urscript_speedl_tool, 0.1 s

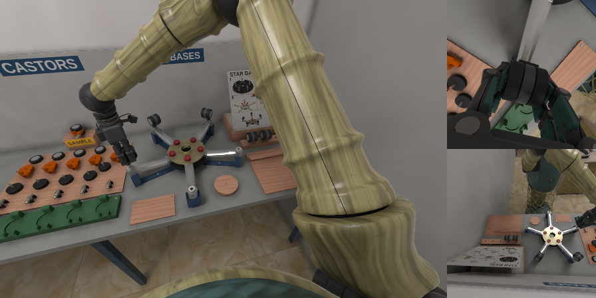R -366 469 493, 1 100 -2, 54 -2 -84, 44. Base. Head -24 42. Camera 625, 0 66 75, 100 0 0

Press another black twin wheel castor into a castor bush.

speedl(in_tool([0.000, 0.000, 0.000, 0.00, 0.00, 0.00]), a=5)
rq_move(197)
set_base([0.000, 0.000, 0.00])
set_head([0.00, 0.00])
